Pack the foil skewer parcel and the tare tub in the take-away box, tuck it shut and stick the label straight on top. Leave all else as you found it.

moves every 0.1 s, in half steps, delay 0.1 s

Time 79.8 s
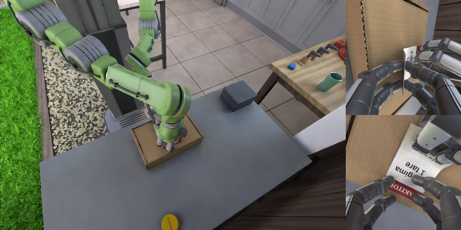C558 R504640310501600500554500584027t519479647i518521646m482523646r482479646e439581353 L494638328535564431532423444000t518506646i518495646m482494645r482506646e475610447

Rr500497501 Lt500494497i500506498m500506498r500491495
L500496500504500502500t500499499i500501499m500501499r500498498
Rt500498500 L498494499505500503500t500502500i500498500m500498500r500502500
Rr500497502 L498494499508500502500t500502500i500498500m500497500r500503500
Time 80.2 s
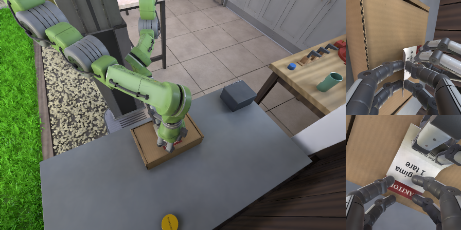C558 R504640310501600500554500584026t518479647i518521646m482522646r482479646e440581353 L494638328534565432532424443000t518507646i518494646m482493646r482506646e475610446

Ri500505502m500499501 L498494499508500502500t500503500i500498500
Rr500496502 L501494498509500505500t500503500i500498500m500498499r500503500
L501494498511500506500t500506500i500494500m500495499r500507500
Ri500506502 L500496500512500507500t500510500i500489500m500488499r500511500
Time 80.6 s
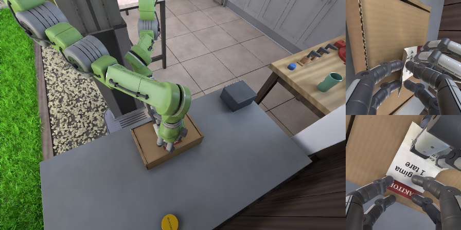C558 R504640310501600500554500584028t518477647i518521646m482522647r482479647e439581353 L494637328533569436534428440003t518510646i518491646m482489646r482509646e475610443

Rt500501500 L496496503514500508500m500489499
L491494513514500508500t501505500m500490499
L484492525514500508500
R494516503i500506502m500501500r500495501 L480492537514500508500m500494500r500501501
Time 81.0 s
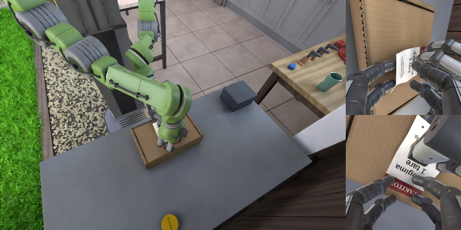C558 R504640310501600500554499584028t518478647i518521646m482521647r482479647e439581353 L494637328530577443538436433023t518520646i518481646m482480646r482519646e475609438

Ri500503501 L479494539514500508500
Rm500502500 L479494539512502507500m500502501
Ri500502501m500502500 L482494533511502506500m500505501
Rm500502500 L489496519
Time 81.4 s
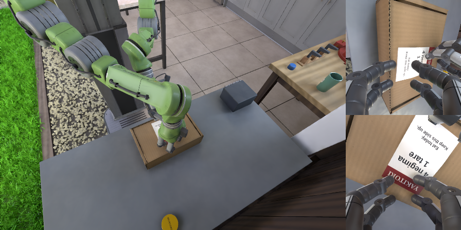C558 R504640310501600500554500584030t518478647i518524647m482521647r482478646e439581353 L489635337525584451541445427024t519520647i518480646m482476646r482520647e475607441

Ri500501501m500502500r500495502
Rt500499500
Ri500501500
L504494502502500501500
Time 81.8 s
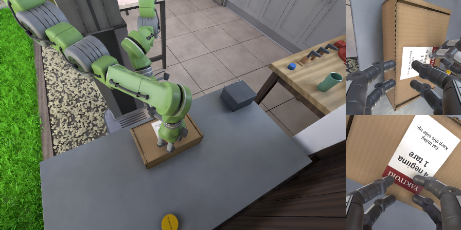C558 R504640310501600500554500584030t518478646i518524647m482523647r482478646e440581353 L488635339524585452541447426024t519520647i518480646m482479647r482520647e475606442

Ri500500501m500499500 L526476510507504504500
R494512503i500499500 L552456517512510507500
R494502503r500494502 L572446519513512509500
R491492509 L586442518511508508500
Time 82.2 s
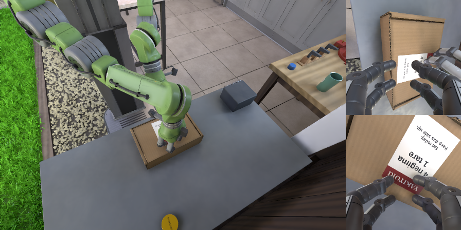C558 R504640310501600499554500584030t518478646i518523647m482522647r482478647e439581353 L496629342518588456539453421024t519520647i518480646m482480647r482520647e474605439

R482484524i500499500 L592440516508500502500
R476482539t500501500r500499500 L588442514505492496500
R473494549r500504499 L574450515499488493500
R475506546 L554462514497488494500
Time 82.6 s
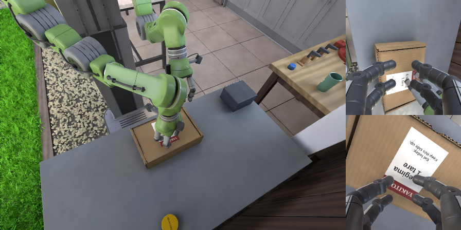C558 R501638316501600500554500584029t518478646i518523647m482522646r482474648e436584356 L516617345517590460541457420024t519520647i518480646m482480647r482520647e476600431

R485516528r500504499 L527480508498492495500
R495520509 L508494502
R498518499
R498514499
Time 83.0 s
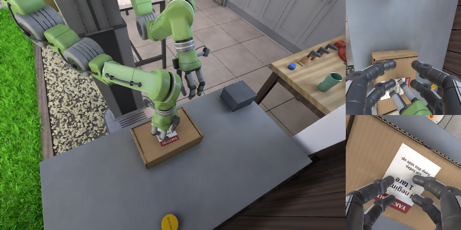C558 R498641320501600500554500584028t518478646i518523647m482522646r482478646e432588360 L522613346521589460543455422024t519520647i518480646m482480647r482520647e478598429

R497514501
R497512501t500499500r500499501
R497500501
R495490504i500499499
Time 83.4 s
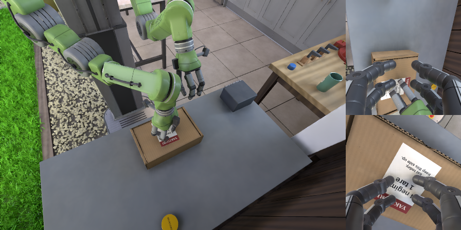C558 R498641320501600499554500584029t518478646i518523647m482522646r482479646e433588360 L521613346522589460543455422024t519520647i518480646m482480647r482520647e478598428

R487482520
R479482539
R473494549
R476506544i500501501
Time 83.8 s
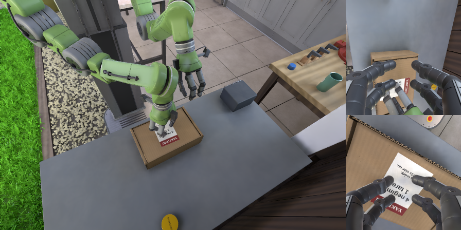C558 R496638324501600500554500584028t518478646i518521646m482522646r482478647e430589363 L522613346521589460543455422024t519520647i518480646m482480647r482520647e478598429

R485516524
R494522506
R500518500
R500514500
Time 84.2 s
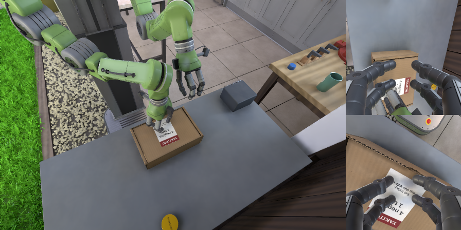C558 R493641330501600500554500584029t518478646i518523647m482522646r482479646e426592367 L522613346522589460543455422024t519520647i518480646m482480647r482520647e478598429

hold
Rm500501500
hold
Rt500501501
Rm500501501r500498502
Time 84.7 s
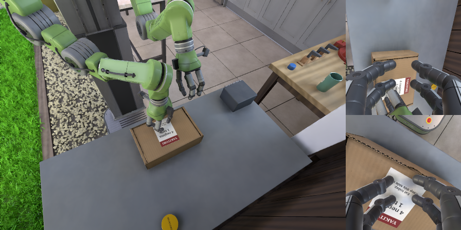C558 R493641330501600499554500584029t518478646i518523647m482522646r482479646e426592367 L521613346522589460543455422024t519520647i518480646m482480647r482520647e478598428

Ri500499500
Rr500497502 L501500498
hold
Rr500496502
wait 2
R491490504501500498500t500500499r500495502
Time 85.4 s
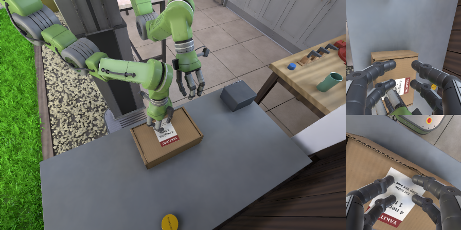C558 R493641330501600499554501584028t518478647i518522647m482522647r482479646e426592367 L522613346522589460543455422024t519520647i518480646m482480647r482520647e478598428

R481468506498498492500
R451456505488496480500r500498500
R416460511481496472500r500502499
R398464515479496468500
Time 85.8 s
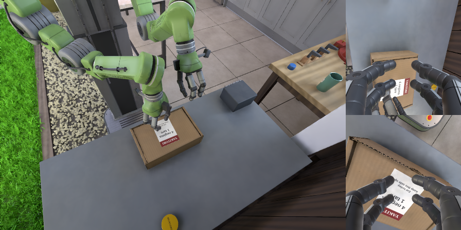C558 R489636330508600495553500585028t518478646i518522647m482522647r482475648e419594370 L522613345521589460543455422024t519520647i518480646m482480647r482520647e478598428

R397466514477496467500r500502499
R399472513475500470500
R405478512477504476500
R422484510486506488500
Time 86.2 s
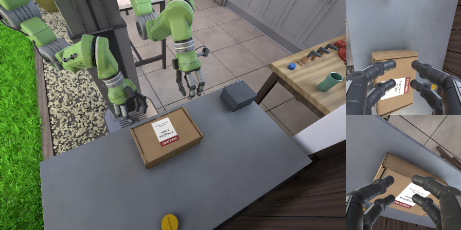C558 R470629332530593481551501586028t518478646i518522647m482522647r482477647e390603386 L521613346521589460543455422024t519520647i518480646m482480647r482520647e478598428

R439488508496506498500
R466494504499504502500
hold
hold
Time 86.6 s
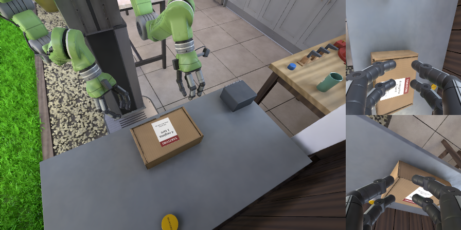C558 R455625334537589472554504584028t518478646i518522647m482522647r482478647e378604395 L522613346522589460543455422024t519520647i518480646m482480647r482520647e478598428

hold
hold
hold
hold
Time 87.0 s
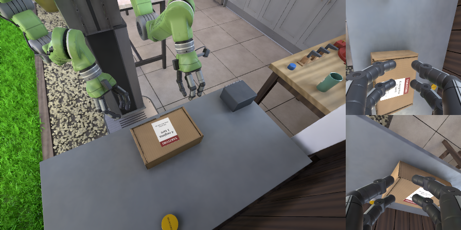C558 R455626334536589472555504584028t518478646i518522647m482522647r482478647e378604395 L522613346522589460543455422024t519520647i518480646m482480647r482520647e478598428

hold
hold
hold
hold
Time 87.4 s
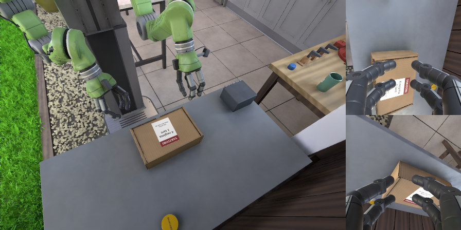C558 R455626334536589472555505584028t518478646i518522647m482522647r482478647e378604395 L522613346522589460543455422024t519520647i518480646m482480647r482520647e478598428

hold
hold
hold
hold
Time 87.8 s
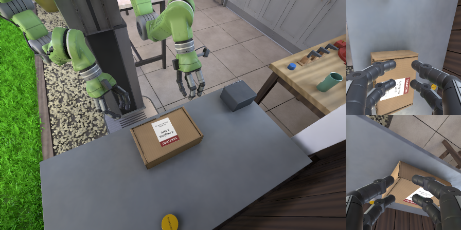C558 R455626334536589472555505584028t518478646i518522647m482522647r482478647e378604395 L522613346522589460543455422024t519520647i518480646m482480647r482520647e478598428

done
